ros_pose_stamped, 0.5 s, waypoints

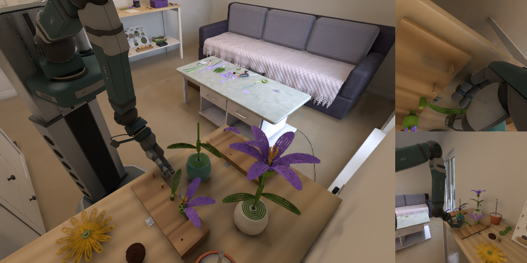R 535 -83 896, 90 -41 -14, 4 40 -91, 22, tips 15 28 124, 24 65 126, 6 65 125. Base. Camera 823 -403 1443, -35 66 -66, 88 47 -1
pose: {position: {x: 0.5355, y: -0.0834, z: 0.8965}, orientation: {x: -0.277, y: 0.702, z: -0.471, w: 0.457}}
gripper: {position: 0.0216}
thumb: {thumb_x: 0.0149, thumb_y: 0.0285, thumb_z: 0.1245}
index: {index_x: 0.0241, index_y: 0.0650, index_z: 0.1257}
middle: {middle_x: 0.0063, middle_y: 0.0651, middle_z: 0.1250}
base: {forward: 0.0000, left: 0.0000, turn_left: 0.000}

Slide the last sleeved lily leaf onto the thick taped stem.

pose: {position: {x: 0.5451, y: -0.0861, z: 0.8950}, orientation: {x: -0.377, y: 0.651, z: -0.486, w: 0.445}}
gripper: {position: 0.0214}
thumb: {thumb_x: 0.0154, thumb_y: 0.0285, thumb_z: 0.1239}
index: {index_x: 0.0239, index_y: 0.0651, index_z: 0.1248}
middle: {middle_x: 0.0062, middle_y: 0.0653, middle_z: 0.1250}
base: {forward: 0.0002, left: 0.0000, turn_left: 0.000}
